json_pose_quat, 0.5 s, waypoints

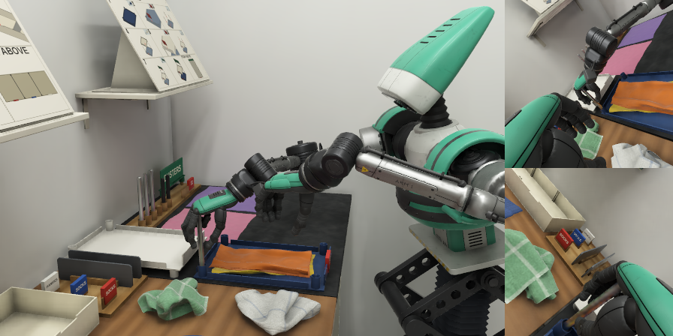R 645 65 91, 23 4 -97, 96 16 23, 21, tips 15 29 125, 24 65 126, 7 65 125, -10 40 66, -21 39 60. L 470 255 211, 14 -21 -97, -57 78 -26, 41, tips 15 -19 124, 21 -75 125, 4 -75 125, -13 -75 122, -28 -77 110. Base. Camera 582 1177 556, -5 -97 -25, -100 5 0
{"right": {"position": [0.645, 0.065, 0.091], "rotation": [0.076, 0.642, 0.757, 0.089], "gripper": 0.021, "thumb": [0.015, 0.029, 0.125], "index": [0.024, 0.065, 0.126], "middle": [0.007, 0.065, 0.125], "ring": [-0.010, 0.040, 0.066], "little": [-0.021, 0.039, 0.060]}, "left": {"position": [0.470, 0.255, 0.211], "rotation": [0.035, -0.310, 0.942, -0.124], "gripper": 0.041, "thumb": [0.015, -0.019, 0.124], "index": [0.021, -0.075, 0.125], "middle": [0.004, -0.075, 0.125], "ring": [-0.013, -0.075, 0.122], "little": [-0.028, -0.077, 0.110]}, "base": [0.000, 0.000, 0.000]}

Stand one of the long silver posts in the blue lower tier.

{"right": {"position": [0.646, 0.064, 0.109], "rotation": [0.054, 0.645, 0.760, 0.061]}, "left": {"position": [0.471, 0.255, 0.210], "rotation": [0.034, -0.310, 0.942, -0.124], "index": [0.021, -0.074, 0.125]}}
